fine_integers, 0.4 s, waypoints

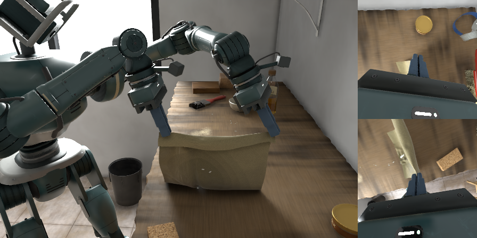R 477 118 1111, 26 20 -94, 60 -80 0, 2. L 657 292 1111, 47 20 -86, 39 -92 0, 2. Camera 960 -298 1417, -66 63 -40, 70 72 -2
47698,11798,111130,-28425,-9416,-4791,186,65669,29153,111063,-28711,-5740,-7925,178

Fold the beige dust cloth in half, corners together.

47983,12382,111230,-28421,-9421,-4792,0,66051,29759,111164,-28710,-5735,-7925,18
